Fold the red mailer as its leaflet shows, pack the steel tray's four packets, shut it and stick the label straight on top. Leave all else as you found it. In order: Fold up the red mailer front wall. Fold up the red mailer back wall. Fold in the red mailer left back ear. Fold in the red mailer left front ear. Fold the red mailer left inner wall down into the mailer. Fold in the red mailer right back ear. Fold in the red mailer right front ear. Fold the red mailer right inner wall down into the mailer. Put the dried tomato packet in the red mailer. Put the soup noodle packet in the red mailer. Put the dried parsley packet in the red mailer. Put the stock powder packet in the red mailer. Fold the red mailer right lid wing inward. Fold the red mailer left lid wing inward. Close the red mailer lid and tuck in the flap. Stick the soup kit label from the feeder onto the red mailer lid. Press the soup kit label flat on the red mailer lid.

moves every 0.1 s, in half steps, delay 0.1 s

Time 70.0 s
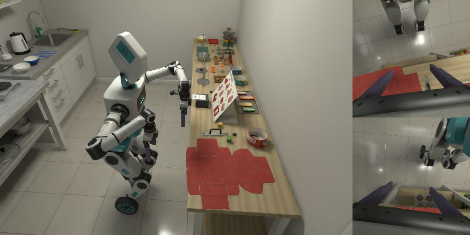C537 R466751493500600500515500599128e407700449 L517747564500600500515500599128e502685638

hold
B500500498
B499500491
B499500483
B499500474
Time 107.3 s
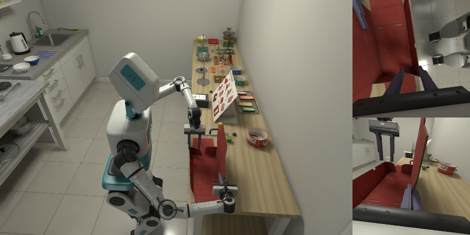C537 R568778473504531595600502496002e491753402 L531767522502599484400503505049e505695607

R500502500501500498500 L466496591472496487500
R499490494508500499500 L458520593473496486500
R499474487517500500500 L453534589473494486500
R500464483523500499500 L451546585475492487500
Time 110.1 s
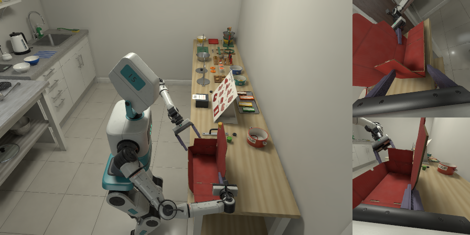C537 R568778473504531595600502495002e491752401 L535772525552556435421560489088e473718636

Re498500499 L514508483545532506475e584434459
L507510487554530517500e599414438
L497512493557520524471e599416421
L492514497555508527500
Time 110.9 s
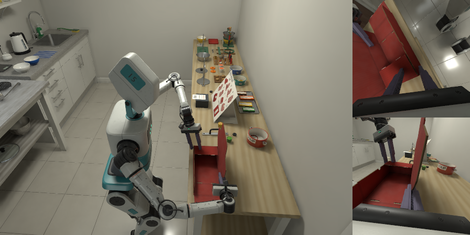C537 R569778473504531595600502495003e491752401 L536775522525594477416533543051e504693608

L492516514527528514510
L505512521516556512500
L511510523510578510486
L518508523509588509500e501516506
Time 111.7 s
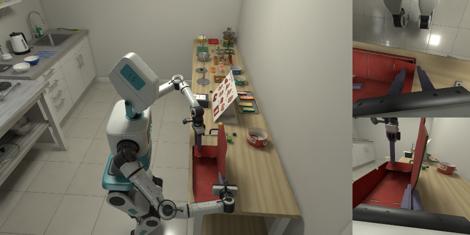C537 R568778473504531595600502495002e491752401 L541775527501599488495512599040e509696600

L505528486510510500500
L500534493510500500500
L500538497510500500503
L500542500510500500500
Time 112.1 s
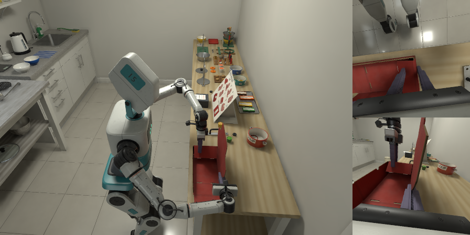C537 R568778473504531595600502495002e491752401 L542780524500600495506505600041e513698594

L500546500507498500500
L500544500504498501500e507512487
L500536507502500501497
L502516524500500500500
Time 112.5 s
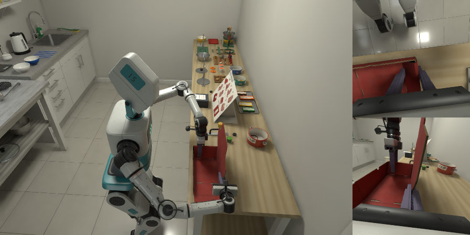C537 R568778473504531595600502495002e491752401 L542789524500600500505500600044e514701590

L503504527500500500460
L501500516500500500460
L499500504500498500460
L500502507502498501470
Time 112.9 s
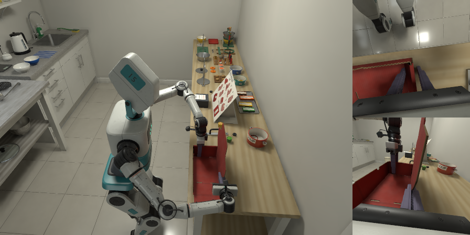C537 R568778474504530595600502495003e491753401 L542790526500600499506501600030e513701593

hold
hold
hold
hold
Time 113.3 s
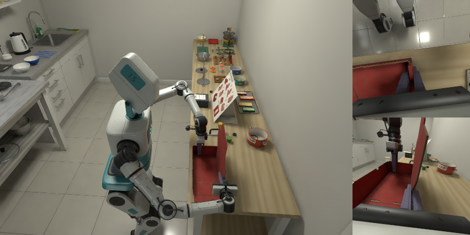C537 R568778473504531595600502495002e491752401 L542790528500600499506501600009e513701594

hold
hold
R500504500500498500537 L501502496500500500500
hold
hold
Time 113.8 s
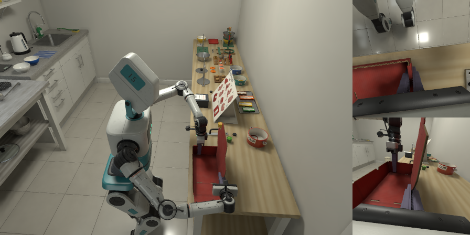C537 R569778473504531595600502495002e491752401 L542790528500600500505500600009e513701594

hold
hold
L501502498
R500498500
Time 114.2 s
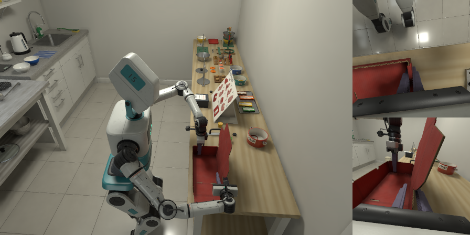C537 R568778473504531595600502495039e491752401 L542790527500600500506500600009e513701594

hold
R498504486494500498500
R494516461480502498500
R493520445470502498500
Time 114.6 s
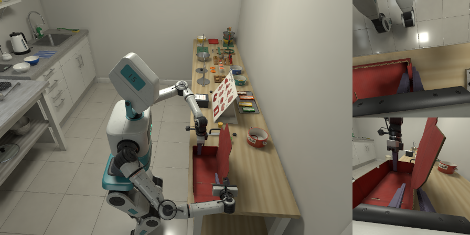C537 R568780469504537593600501495039e490751398 L542790527500600500506500600009e513701594

R492514443467504498500
R494508447467504498500
R493506448465506497500
R481504462465508494500
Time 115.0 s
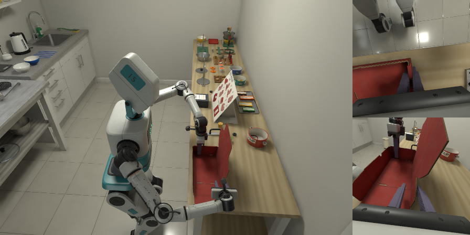C537 R566782459507557582600498492039e487746392 L542790527500600500506500600009e513701594

R456504483467512491500
R440504504467514488500
R440504518466514485500
R447502533464512484500
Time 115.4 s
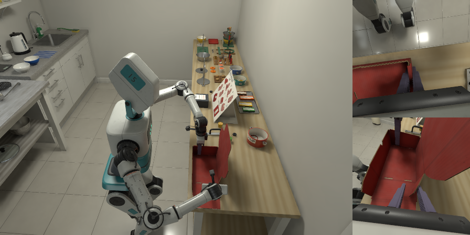C537 R555783457522577560597485483040e475737379 L542790527500600500507500600009e513701594

R455502546463510483500
R470500555460510484500
R487500559460508484500
R508498560459506485500
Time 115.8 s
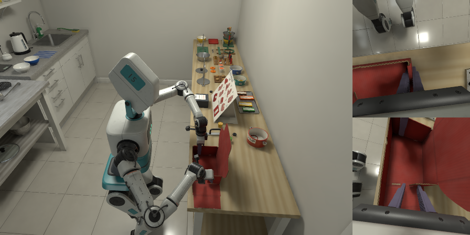C537 R548783468537587533593467483039e483737384 L542790528500600500506500600009e513701594

R525498558460504491500
R541498549459502495500
R552498537460500498500
R544498524470500501500
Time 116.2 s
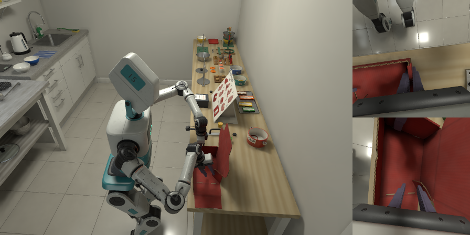C537 R555783477541591507591460491039e499738401 L542790528500600500505500600009e513701594

R522498511486500499500
R488482499496500505500
R456452493502500514500
R437436484502500521500e505444479
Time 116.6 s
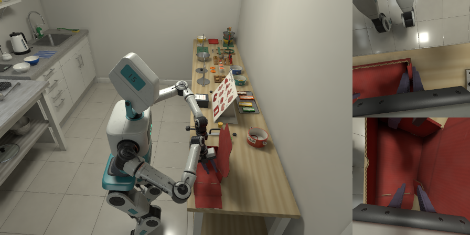C537 R557780479538593498592462495039e507735412 L542790528500600500505500600009e513701594

R430440474501498523500e500424466
R424456462501500523500e486428451
R416474452501500526500e473440441
R412488444501500526500e465458443
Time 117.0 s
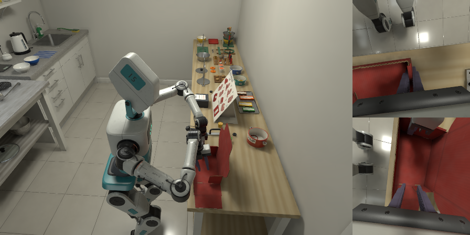C537 R539768471521598499598479495039e505718402 L542790528500600500505500600009e513701594

R410496443502500524500e458482442
R409502442502500521520e452498443
R410508443502500518500e446504441
R417520450502500514500e445506450
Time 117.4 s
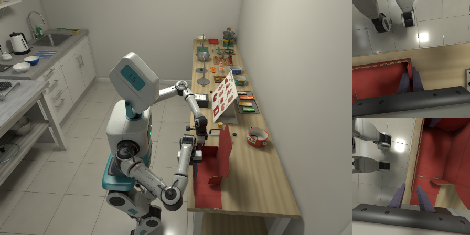C537 R522767461508600500600492495039e497716392 L542790527500600500505500600009e513701594

R430538460503500510500
R454558472506500502540
R481578486509502491500
R508580496513502482500
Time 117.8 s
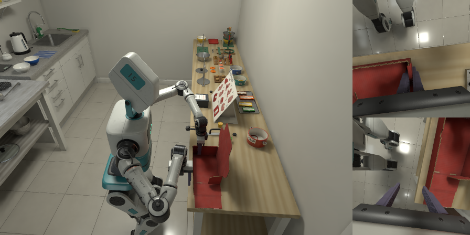C537 R509777453505600504600495495079e484719381 L542790527500600500506500600009e513701594

R533570502516502474500
R551550505513502475500
R562524513506502485500
R562512530501500496500
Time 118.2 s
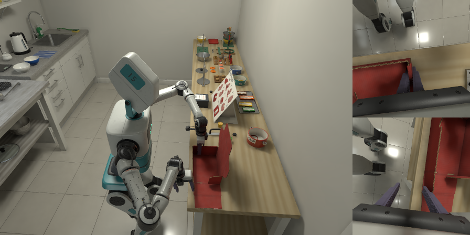C537 R517790454522597513597478492079e474725375 L542790527500600500505500600009e513701594

R558506546496500502500
R542496558491500506500e589512564
R528492567487498511500e596504579
R517486569487498515480
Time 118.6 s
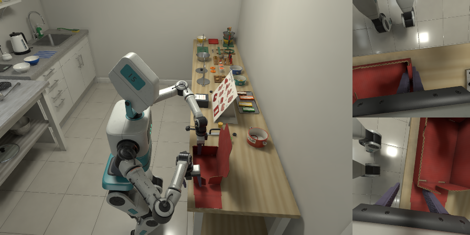C537 R528791464520598508598481493079e488728385 L542790527500600500505500600009e513701594

R507478569486498519500
R501474557490498520460
R498478538496500519500
R498486516499500514472
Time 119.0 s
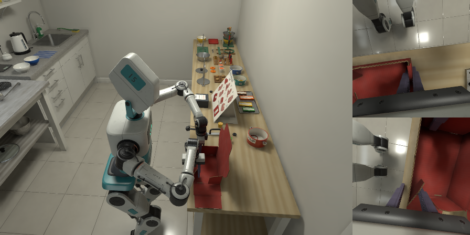C537 R529786478503600499600497495039e507727406 L542790528500600500506500600009e513701594

R499494504
R499498502
R500500500503500500497
hold
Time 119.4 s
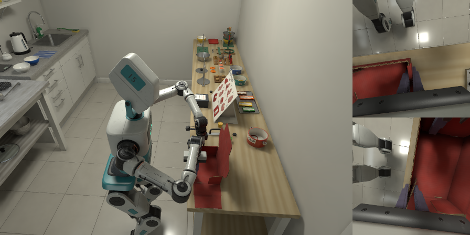C537 R529785479500600500600500495016e507727407 L542790527500600500505500600009e513701594

R500500500500500500500
R500498500500500500534
R502494501
R500492500
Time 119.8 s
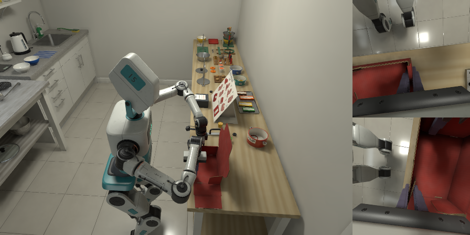C537 R529784479500600501600500495028e507726407 L542790527500600500505500600009e513701594

R500494500
hold
hold
hold
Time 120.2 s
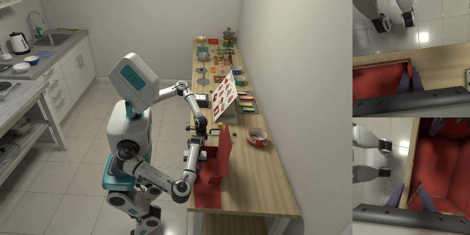C537 R529783478500600501600500495050e507726407 L542790527500600500506500600009e513701594

hold
R502452497510500500500
R504408491520504500460
R497410470528522498460
R487440449532542501460
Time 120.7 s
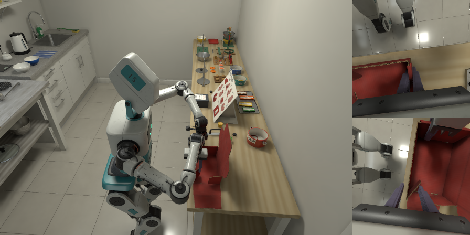C537 R530771477501599511600500491050e502722398 L542790527500600500506500600009e513701594

R478468428534564505500
R472490416536578511462 L500502500498500499500
R471508410539584518500 L500502500490500500500
R474522410539586525500 L500502503480500500500
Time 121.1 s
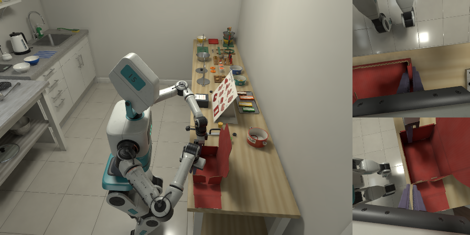C537 R525765463508595532587509452005e483722380 L542790527500600500506500600009e513701594

R475534411539588531500 L500502503474500501500
R479542413539584535500 L500502503474500501500
R491550417534570532500 L500502503476500500500
R509554425527554527500 L500502503477498501500
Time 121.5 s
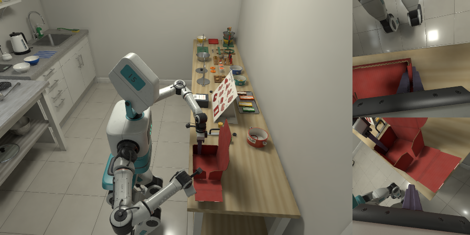C537 R519773442517583553529548417000e442711367 L542790528499598481506519598009e507706606

R544538453516530516500 L500502503487500501500
R578514480 L502502501496500499500
R597502496 L502502501
R593496501501500498540e581540514 L502502501501500498500
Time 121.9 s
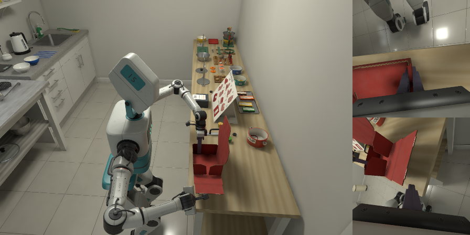C537 R531779433519579559508558419000e451718368 L542790528498596473505527596009e505708610

R556476518512498497500 L501502498510500500500
R518458540524494498540 L501502498520500500500
R500462562521494498540 L500502497524500498500
R500474579514496498535 L500502497524500498500
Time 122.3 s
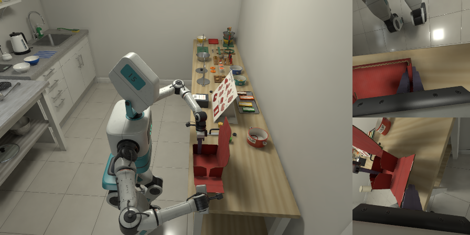C537 R541773438518571568510567427018e458721369 L542790528499598482505518598009e509705603

R501486587 L500502497524500498500
R503496588500500500500 L501502496523500499500
R504498587497502500500 L500502497514500498500
R502498583493502500500 L500502500506500499500
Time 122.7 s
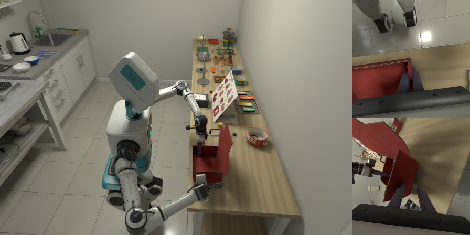C537 R542771457518569570511570429041e466725372 L542790527500600499505501600009e513702594

R502504563483504500500 Le501494496
R503510544474506501500
R502514528467506501500
R501520516462508502500e561486532
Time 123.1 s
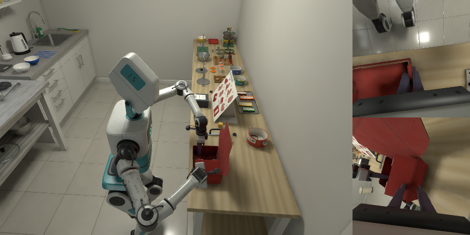C537 R542772468520577561509560421041e474725376 L542790528500600500505500600009e513701594

R501524508459508502500
R503526502459508502500
R503528500459510502500
R501536498458510504500
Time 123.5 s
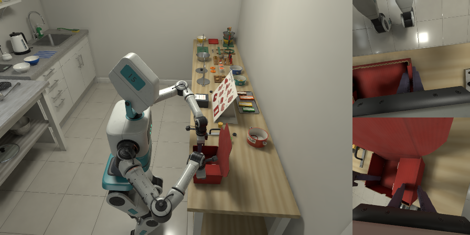C537 R543774471522592532503532405042e492722387 L542790528500600501505499600009e513701594

R503556500459508505500
R504576501463508503503
R502596497469508505500
R499606492475506507497
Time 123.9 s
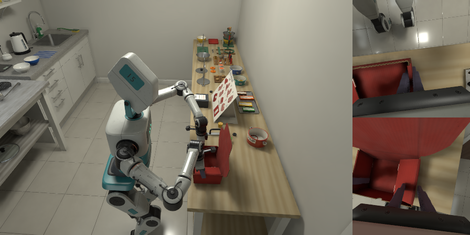C537 R543778472523597508497509400042e502722398 L542790528500600500505500600009e513701594

R503552482
R498508472494500498460
R499500477497500500461
R501500491 L500502500
